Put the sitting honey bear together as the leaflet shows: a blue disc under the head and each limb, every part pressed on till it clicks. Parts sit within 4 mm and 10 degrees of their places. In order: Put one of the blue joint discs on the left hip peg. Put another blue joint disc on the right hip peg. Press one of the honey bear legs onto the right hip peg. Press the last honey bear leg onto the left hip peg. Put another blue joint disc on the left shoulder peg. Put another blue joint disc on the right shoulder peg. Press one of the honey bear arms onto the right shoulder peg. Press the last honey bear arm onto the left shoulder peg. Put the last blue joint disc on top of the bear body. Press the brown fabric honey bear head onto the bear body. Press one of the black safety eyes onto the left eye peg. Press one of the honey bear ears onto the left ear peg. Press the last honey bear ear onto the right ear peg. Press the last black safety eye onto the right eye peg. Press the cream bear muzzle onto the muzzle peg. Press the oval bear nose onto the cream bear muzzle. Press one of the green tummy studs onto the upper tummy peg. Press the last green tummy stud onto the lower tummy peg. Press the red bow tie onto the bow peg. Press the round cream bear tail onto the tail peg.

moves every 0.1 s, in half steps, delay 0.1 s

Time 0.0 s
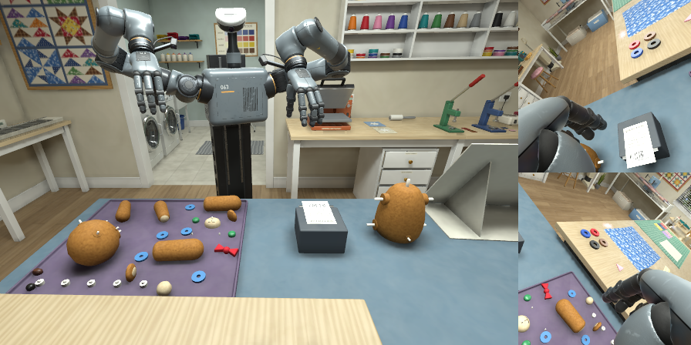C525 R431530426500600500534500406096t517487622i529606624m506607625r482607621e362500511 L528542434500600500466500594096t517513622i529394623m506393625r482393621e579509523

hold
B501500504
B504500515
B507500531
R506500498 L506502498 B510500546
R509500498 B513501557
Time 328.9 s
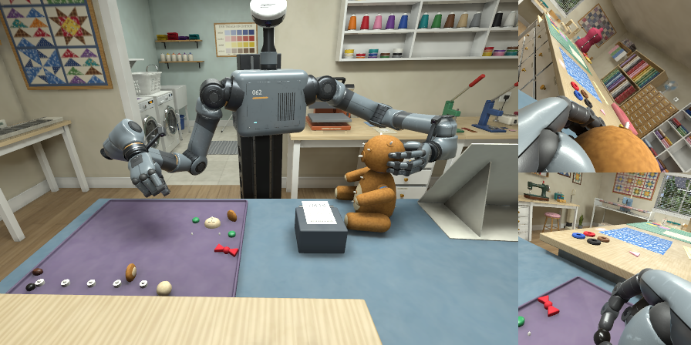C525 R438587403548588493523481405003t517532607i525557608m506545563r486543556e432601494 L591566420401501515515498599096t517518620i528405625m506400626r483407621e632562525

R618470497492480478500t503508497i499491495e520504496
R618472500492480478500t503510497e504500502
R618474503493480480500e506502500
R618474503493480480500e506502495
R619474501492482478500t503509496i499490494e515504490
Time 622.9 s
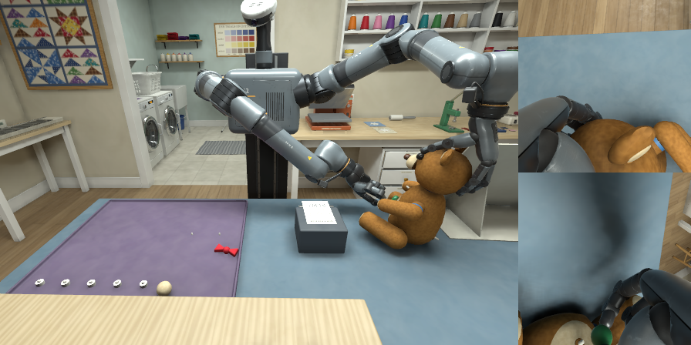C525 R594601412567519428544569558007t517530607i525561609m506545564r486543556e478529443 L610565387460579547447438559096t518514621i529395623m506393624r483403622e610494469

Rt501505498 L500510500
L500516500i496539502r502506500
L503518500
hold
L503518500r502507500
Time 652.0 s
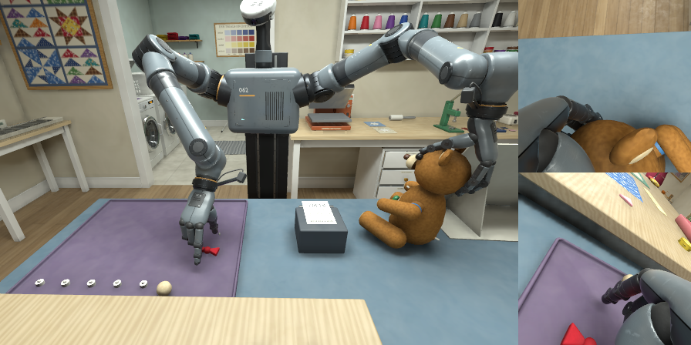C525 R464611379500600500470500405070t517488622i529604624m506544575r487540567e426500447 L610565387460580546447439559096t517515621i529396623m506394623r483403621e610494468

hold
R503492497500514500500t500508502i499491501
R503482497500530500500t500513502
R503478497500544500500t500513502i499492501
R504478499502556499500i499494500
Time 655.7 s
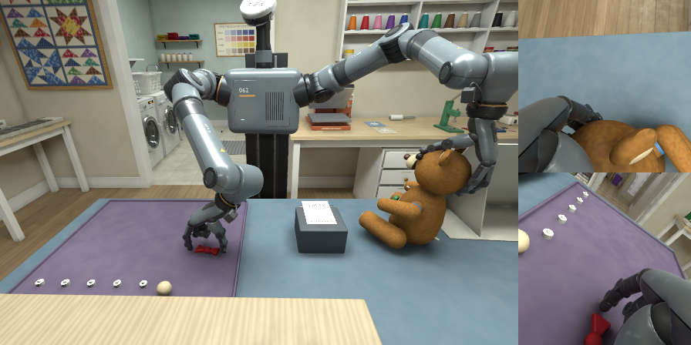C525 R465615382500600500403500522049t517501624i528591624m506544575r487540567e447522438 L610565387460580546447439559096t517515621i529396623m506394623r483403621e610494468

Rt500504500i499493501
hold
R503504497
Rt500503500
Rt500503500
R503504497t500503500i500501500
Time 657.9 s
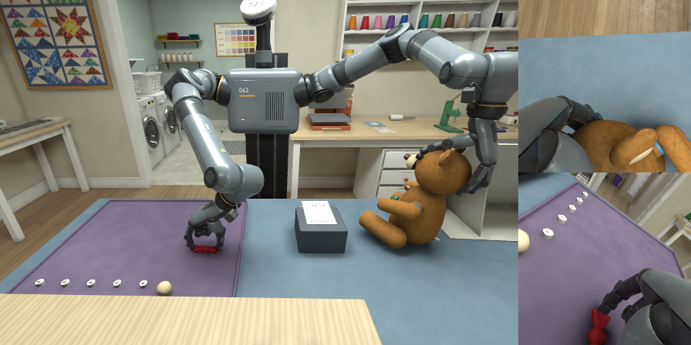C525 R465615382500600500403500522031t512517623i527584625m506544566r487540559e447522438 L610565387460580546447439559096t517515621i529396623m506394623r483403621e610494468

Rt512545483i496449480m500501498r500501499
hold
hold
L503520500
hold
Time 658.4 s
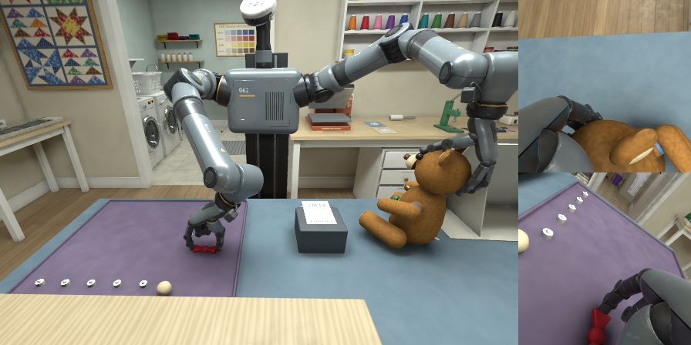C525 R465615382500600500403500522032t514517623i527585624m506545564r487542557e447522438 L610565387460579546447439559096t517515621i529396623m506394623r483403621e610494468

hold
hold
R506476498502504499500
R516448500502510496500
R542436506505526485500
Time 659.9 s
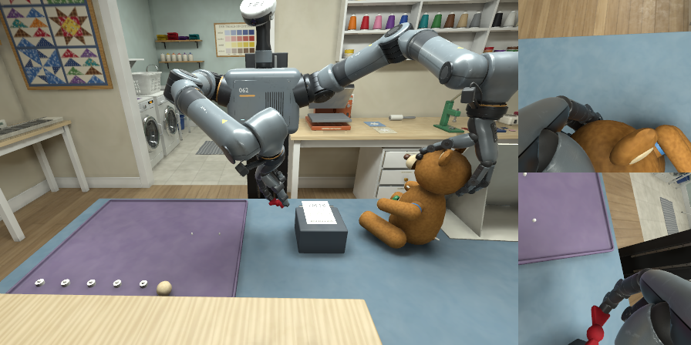C525 R516587395550586492465529589028t519521623i527585624m506545564r486543557e446522438 L610565387460580546447439559096t517515621i529396623m506394623r483403621e610494468

R620480527511550470500
R621482526510550468500
R621484526508550467500 L503518503
R621484526508550467500
R626486524511550467500i495441477
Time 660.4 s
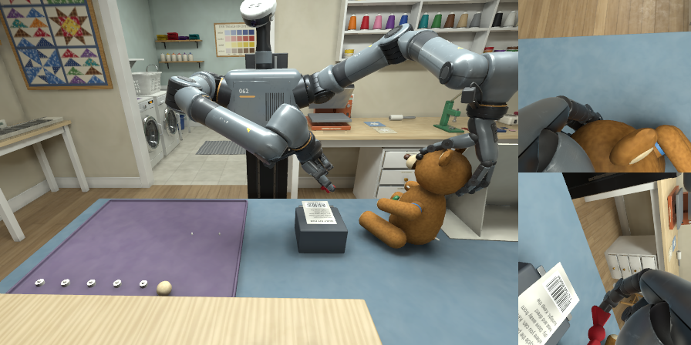C525 R549580402564571471518523596029t516520623i527587623m506545564r486543557e446527438 L610565387460580546447439559096t517515621i529396623m506394623r483403621e610495468

R626490522511550467500
R626494519508552467500
R625498512508554467500
R616504504508552467500
R591510496506540474500
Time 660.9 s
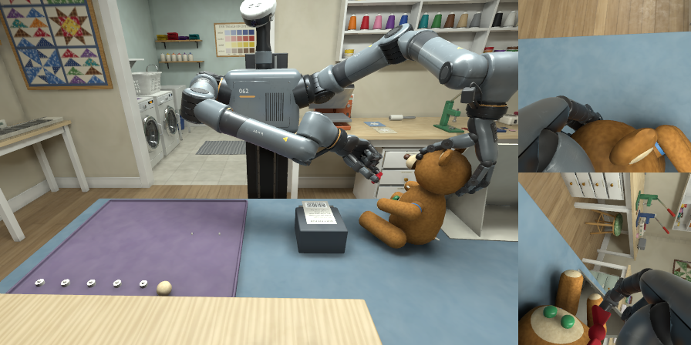C525 R583576406562556445565502576030t516520623i527588623m506545564r486543557e457534439 L610565387460580546447439559096t517515621i529396623m506394623r483403621e610495469

R562514489504526483500
R531512490501514492500
R510508494
hold
hold
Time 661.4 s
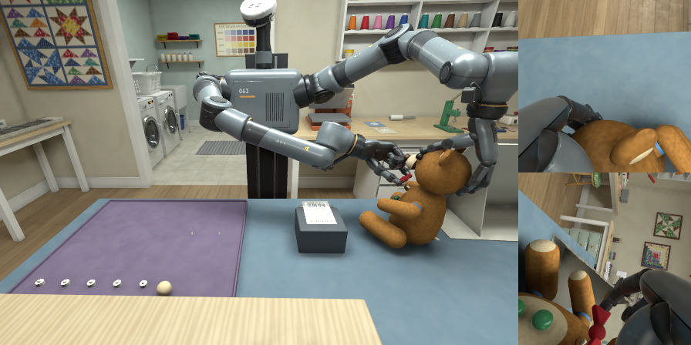C525 R596578404556550434579490560030t516520623i527589623m506545564r486543557e468541441 L610565387460580546447439559096t517515621i529396623m506394623r483403621e610495469

hold
hold
R505504496
R506504495
hold
hold
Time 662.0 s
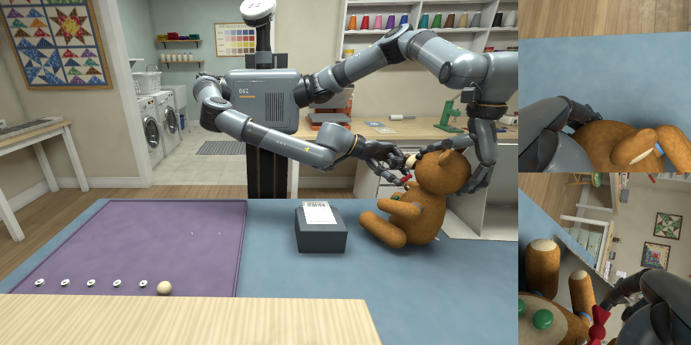C525 R597578404556550434579490560030t516520623i527589623m506545564r486543557e468541442 L610565387460580546447439559096t517515621i529396623m506394623r483403621e610495469

hold
R503504497502500499500
hold
R502506496t510544481i495439477
hold
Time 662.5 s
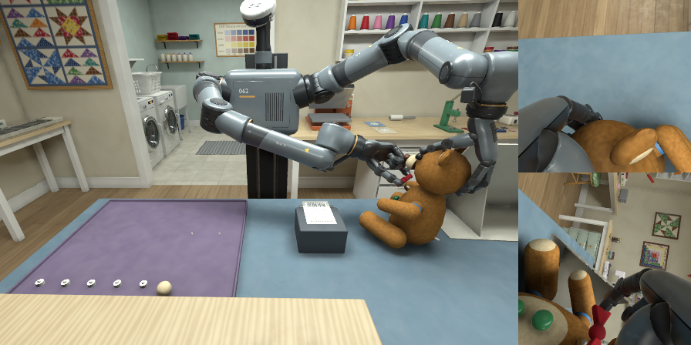C525 R597578404557549434579489560030t516520623i527589623m506545564r486543557e468542442 L610565387460580546447439559096t517515621i529396623m506394623r483403621e610495469

R502504496502502499500
hold
hold
R503504495500500497500
hold
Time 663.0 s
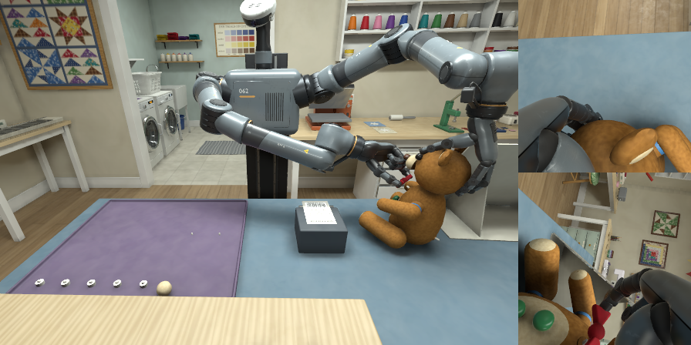C525 R597578404557549434580488559030t519520623i527589623m506545564r486543557e468543442 L610565387460580546447439559096t517515621i529396623m506393623r483403621e610495469

R502504496
R502504496500502500500
hold
R502504496
R502504496502500499500
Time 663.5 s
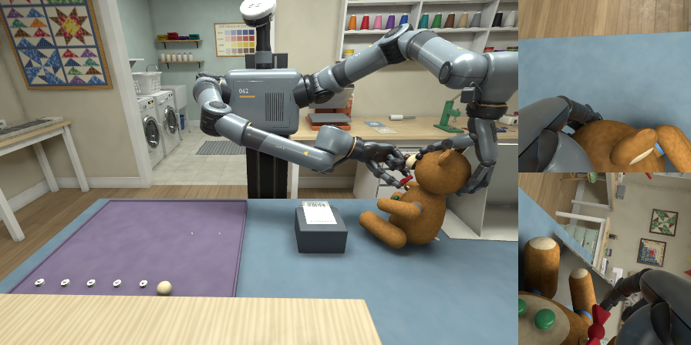C525 R596579404557548433580487559030t519520623i527589623m506545564r486543557e467544442 L610565387460580546447439559096t517515621i529396623m506394623r483403621e610495469

hold
R502506496502502499500
hold
R502504496
R500504494502500499500
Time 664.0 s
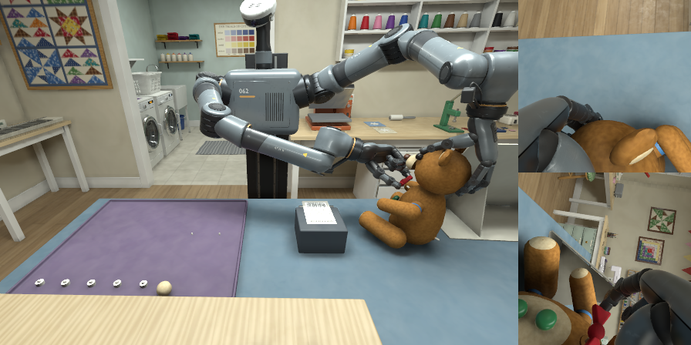C525 R596579404557548433580486558030t519520623i527589623m506545564r486543557e467546442 L610565387460580546447439559096t517515621i529396623m506394623r483403621e610495469

Rt506545481
hold
R503504495499502498500
hold
R503504497502500499500
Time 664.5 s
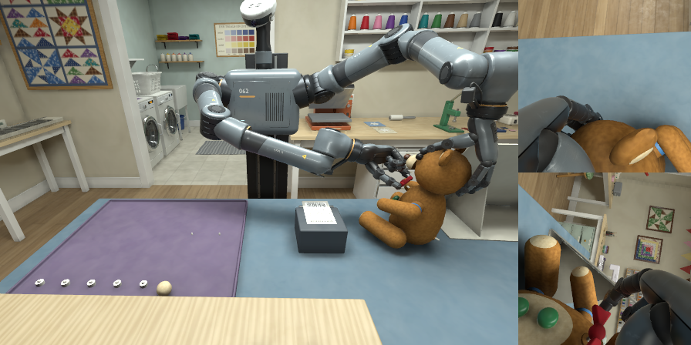C525 R596579403557547433581485557030t517520623i527589623m506545564r486543557e467547443 L610565387460580546447439559096t517515621i529396623m506394623r483403621e610495469

hold
R502504496502502499500
hold
R502504493
hold
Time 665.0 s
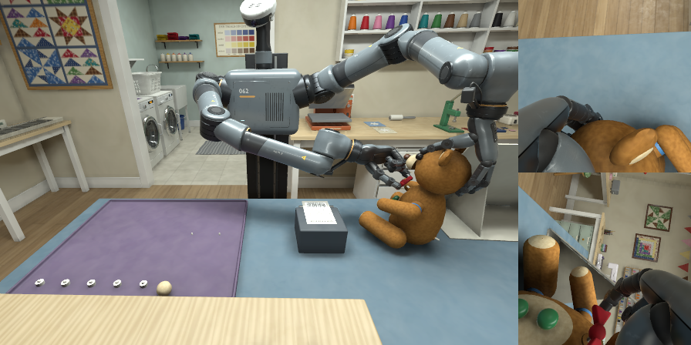C525 R596580403557547433581483556030t516520623i527589623m506545564r486543557e466548443 L610565387460580546447439559096t517515621i529396623m506394623r483403621e610495469

R502504496502500499500
hold
R502504496502502499500
R503506495
R505506493
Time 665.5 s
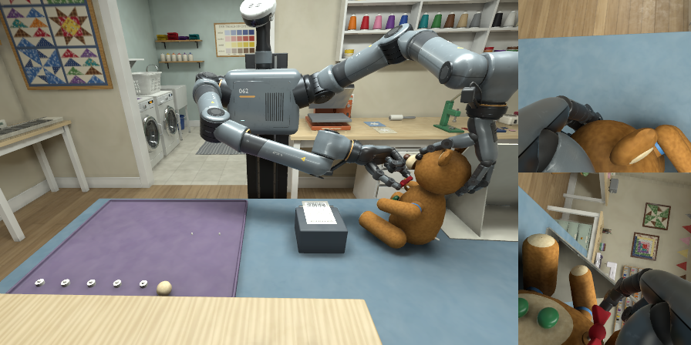C525 R596580403557547433581482556030t516520623i527589623m506545564r486543557e466549443 L610565387460580546447439559096t517515621i529396623m506394623r483403621e610495469

R508504494
R508504494
R508504494
R506504495
R507504496
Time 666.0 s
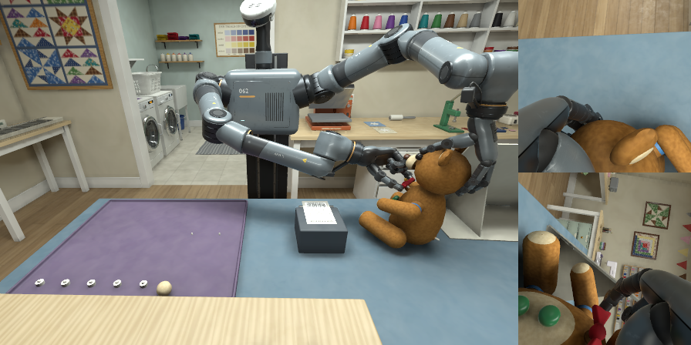C525 R597580402557547432581482556030t516520623i527589623m506545564r486543557e468550444 L610565387460580546447439559096t517515621i529396623m506393623r483403621e610495469

R509504495
R503504497
R503502497
Rt510545480
hold
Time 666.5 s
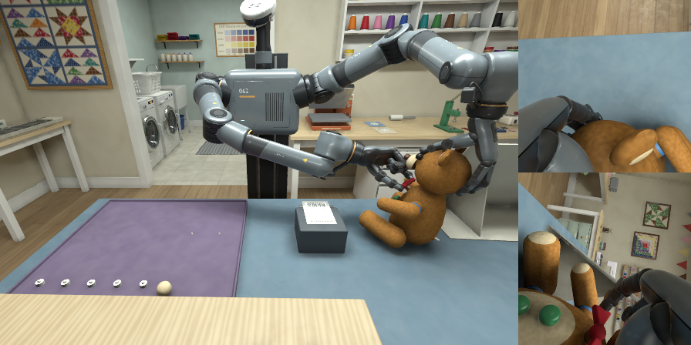C525 R597580402557547432581482556030t516520623i527589623m506545564r486543557e468550444 L610565387460580546447440559096t517515621i529396623m506394623r483403621e610495469

hold
hold
hold
hold
R505504496499500498500
hold
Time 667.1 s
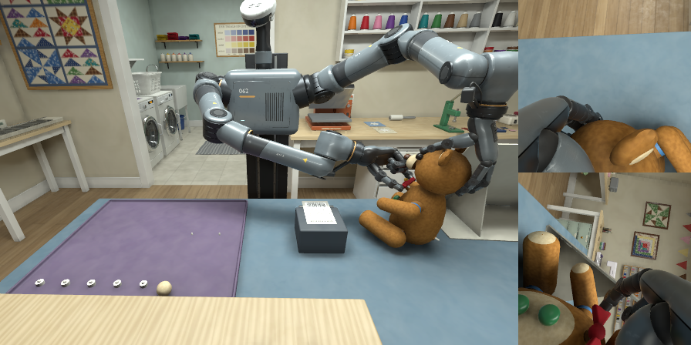C525 R597580402557547432581482556030t518520623i527589623m506545564r486543557e468550444 L610565387460580546447439559096t517515621i529396623m506394623r483403621e610495469

R502504496
R503504495
R506506492
R507508489
R508508488
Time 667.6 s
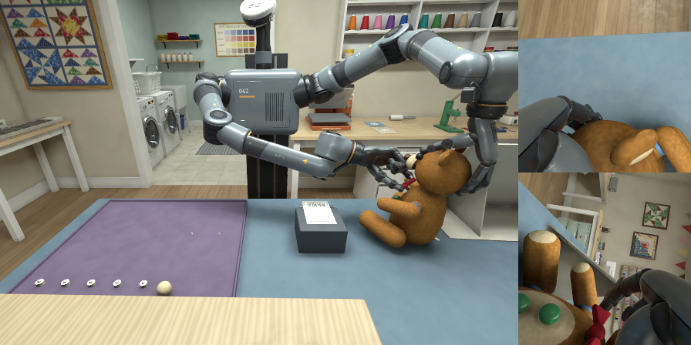C525 R597580402557546432581482556030t518520623i527589623m506545564r486543557e468552445 L610565387460580546447439559096t517515621i529396623m506393623r483403621e610495469

Re506498500
R500502497
hold
hold
hold
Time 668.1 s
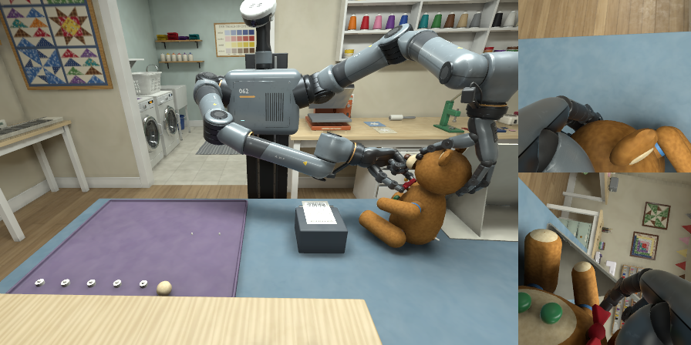C525 R597581401557546432581482556030t518520623i527589623m506545564r486543557e468551445 L610565387460580546447439559096t517515621i529396623m506394623r483403621e610495468

hold
hold
R505504493
R511508488
R514512483
R513512481
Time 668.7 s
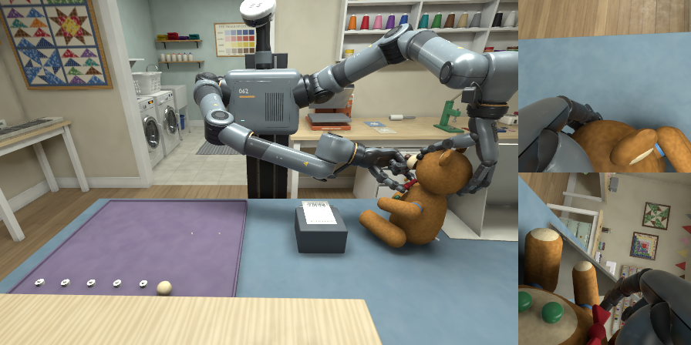C525 R598581401557546432581482556030t517520623i527589623m506545564r486543557e469552445 L611565387460580545447440559096t517514621i529396623m506393623r483402621e610495468

Rt505546480i495442480 L498520504
R509512482 L498522504
L497524505
hold
hold
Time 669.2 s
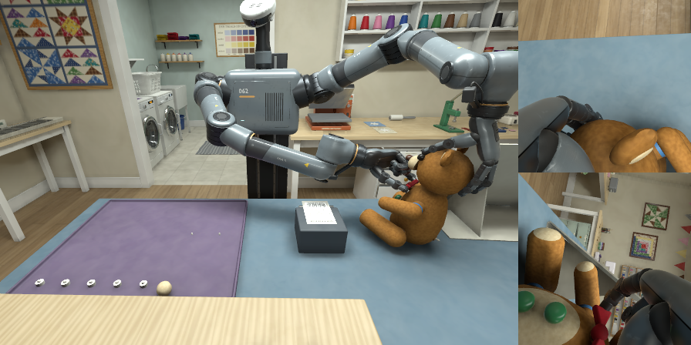C525 R599581401558546432581482556029t511522622i527589623m506545564r486543557e470553446 L611565387461580545446441560096t517514621i529396623m506393623r483402620e610495468

L497524505
hold
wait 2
R510512481
R512512480
R512512480
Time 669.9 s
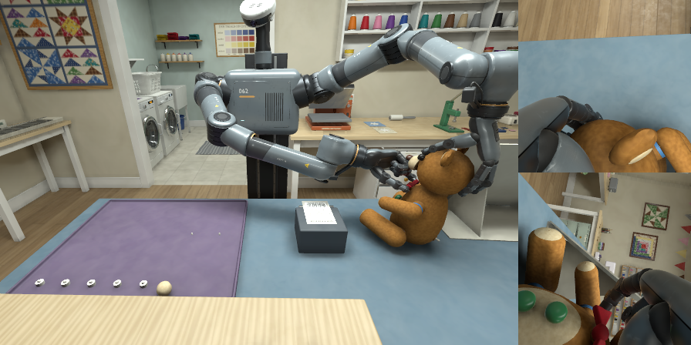C525 R599581400558546432581481556028t510522622i527589623m506545564r486543557e471553446 L611565387461581545446441560096t516514621i529396623m506393623r483402620e610495468

hold
R510512478
hold
R510510478
L495526507
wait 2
R510512478
R510514478
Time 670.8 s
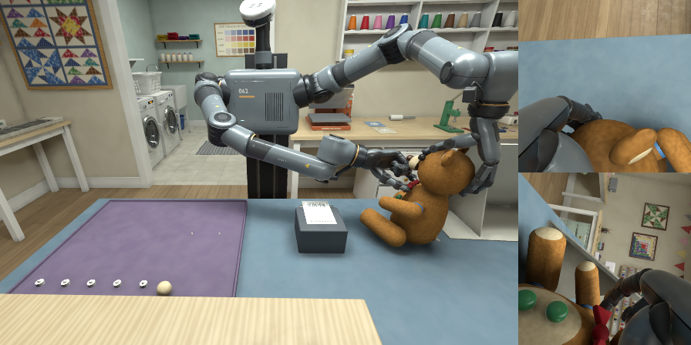C525 R599581400558545432580481556028t510522622i527589623m506545564r486543557e471554446 L611565386461581545446441560096t516513621i529395623m506392623r483402620e610495468

R509514479
R509514479
R510516481
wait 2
R510514478
hold
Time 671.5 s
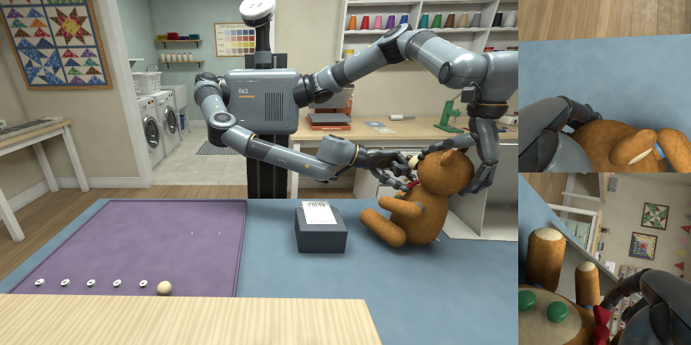C525 R599582400558545432580481556028t510522622i527589623m506545564r486543557e471554446 L611565387461581544446441560096t516514621i529395623m506392623r483402620e610495468

R512512477
hold
hold
R504506492
R501506489
R502502490
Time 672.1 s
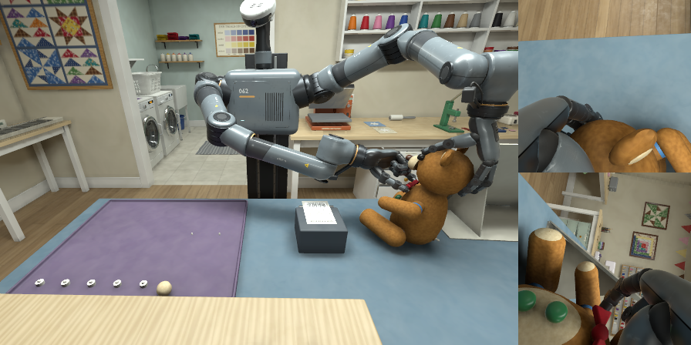C525 R599581401557546432581482556029t511522622i527589623m506545564r486543557e470553446 L611565387461580545446441560096t516514621i529396623m506393623r483402620e610495468

R499500496
L498522507
hold
hold
Rt505524494i497468496 L501520507
Rt499500500i500499500
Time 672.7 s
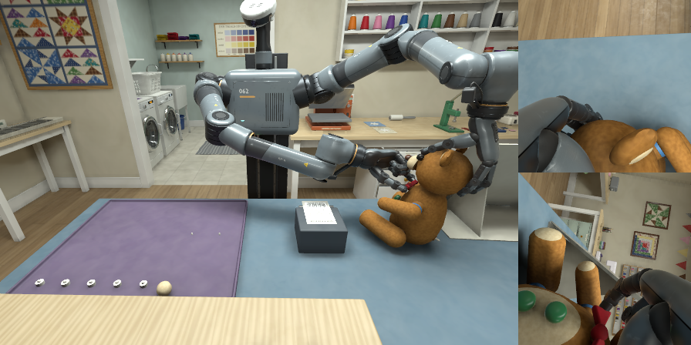C525 R598581401557546432581482556029t511522622i527589623m506545564r486543557e469552445 L610565387461580545447440560096t517514621i529396623m506393623r483403621e610495468

Rt500499500i500501500
Rt501500500i500502500
Rt501499500i500502500 L500520506
Rt500499500i500502500
Rt503489500i501506500m500499504r500498503
Rt504484500i500506501m500500506r500499504
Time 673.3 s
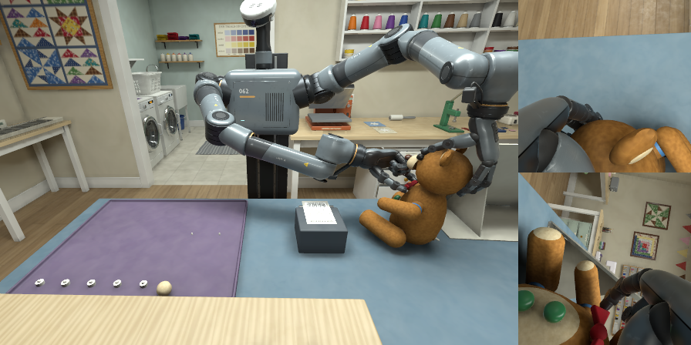C525 R598581401557546432581482556034t511518623i528592623m506545564r486543557e469552445 L610565387460580545447440560096t517514621i529396623m506393623r483403621e610495468

Rt504488500i500502501m500500506r500498509
Rt503494501i500497501m500500506r500499509
R495494507t502499501i499495501m500500505r500500508
R477480525i499495501m500499504r500500507
R448476528503502503500i500495500r500500504
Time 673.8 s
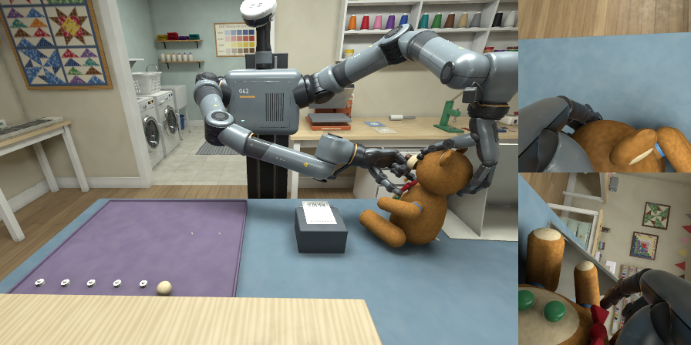C525 R598580401557545432581482556049t516504623i528594625m506544572r487540567e468552445 L610565387460579546447439559096t517515621i529396623m506393623r483403621e610495468

R419482516504506505500i500495500m500500501r500500499
R413490500505508506500r500500497
R426498490505508506500r500500497
R453504488504506505500
Rr500500499
